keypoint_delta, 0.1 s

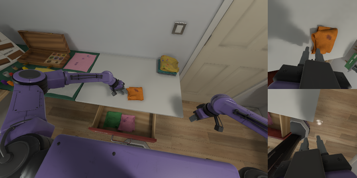R 372 613 176, -10 99 -3, 97 10 23, 30. L -74 673 400, 47 88 -2, 88 -47 -4, 24. Base. Head 9 57. Camera 1519, 0 84 54, 100 0 0

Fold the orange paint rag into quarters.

R500500500 L499468501489508500486503500 B500500500
